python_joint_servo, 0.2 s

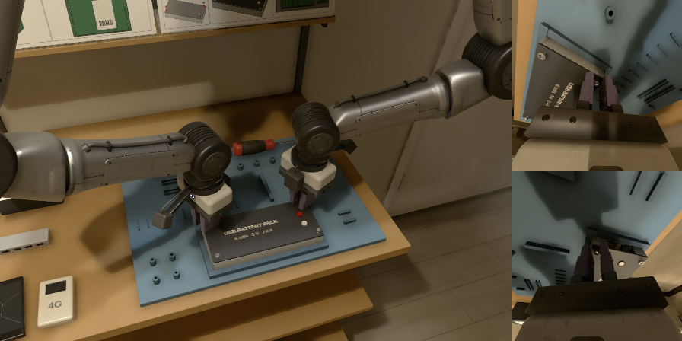R joints -15 28 -77 105 -9 -75 -36, 3 -81 64, 0 0 -100, -90 -44 0, 13. L joints -25 30 -64 107 -11 -70 6, 1 117 64, 0 0 -100, 91 41 0, 13. Torso joints 609. Base. Camera -503 213 688, 67 -25 -69, -31 -95 4
right.servo_j([-0.263, 0.489, -1.339, 1.833, -0.159, -1.306, -0.625])
right.gripper.move(0.013)
left.servo_j([-0.432, 0.528, -1.119, 1.871, -0.191, -1.228, 0.099])
left.gripper.move(0.013)
torso.move(0.609)
base.move(0.000, 0.000, 0.000)

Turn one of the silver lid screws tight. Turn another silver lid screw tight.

right.servo_j([-0.126, 0.507, -1.516, 1.833, -0.105, -1.322, -0.993])
left.servo_j([-0.569, 0.457, -0.933, 1.871, -0.235, -1.185, 0.448])
